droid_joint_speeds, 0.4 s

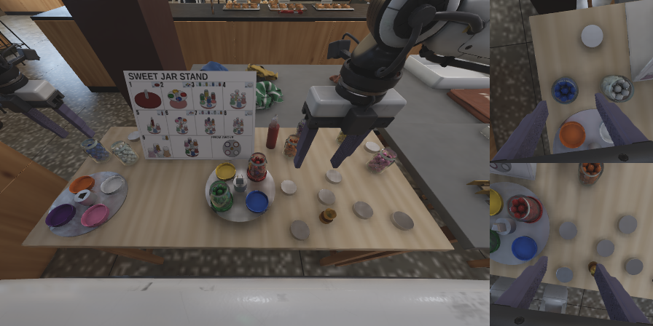R joints 104 45 -86 119 -75 97 74, 373 -164 204, 0 1 -100, 1 -100 -1, 76. L joints 107 61 -113 59 -78 82 -3, 535 541 141, 10 -1 -99, 1 -100 1, 76. Torso joints 358. Base. Head 0 53. Camera 144 0 499, 60 0 -80, 0 -100 0

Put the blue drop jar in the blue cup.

[0.04, 0.66, -0.02, -0.04, -0.05, 0.16, -0.69, 0.41, -0.19, -0.08, 0.01, -0.22, 0.06, -0.14, -0.15, 0.40, 0.001, 0.000, 0.000, 0.000, 0.00, 0.00]
